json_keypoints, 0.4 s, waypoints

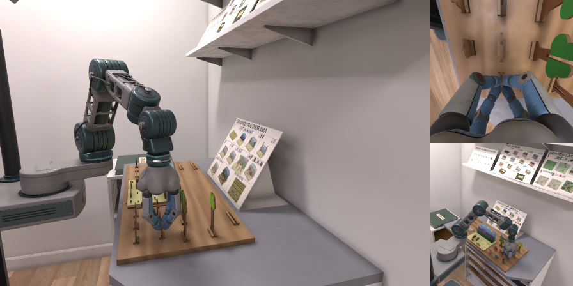R 357 -381 60, 0 0 -100, 59 -81 0, 5, tips 0 -11 156, 13 0 156, 0 13 156, -11 0 157. Base. Camera 200 -1030 410, 42 88 -20, 90 -43 1
{"arm": {"points": [357.3, -381.2, 179.5, 349.7, -371.1, 59.5, 364.6, -391.7, 59.5], "thumb": [0.0, -11.2, 156.5], "index": [13.4, 0.0, 156.4], "middle": [0.0, 13.3, 156.4], "ring": [-11.4, 0.0, 156.7]}, "base": [0.0, 0.0, 0.000]}

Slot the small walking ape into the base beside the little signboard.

{"arm": {"points": [356.9, -324.5, 229.0, 351.0, -316.5, 109.0, 362.7, -332.7, 109.0], "thumb": [0.0, -0.7, 150.6], "index": [-2.4, 0.0, 147.0], "middle": [0.0, -2.5, 147.1], "ring": [4.9, 0.0, 146.9]}}
